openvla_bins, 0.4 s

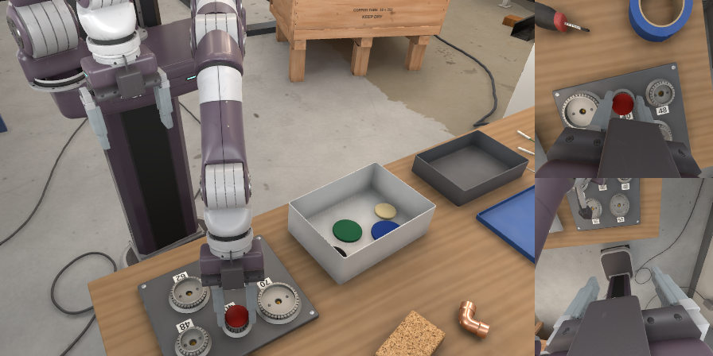R -211 -79 670, 0 76 65, -83 36 -42, 94. L -50 221 681, 4 94 35, -99 7 -7, 39. Camera 659, 0 -76 -65

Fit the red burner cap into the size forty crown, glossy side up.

128 128 128 128 128 128 255 128 132 132 128 128 128 79
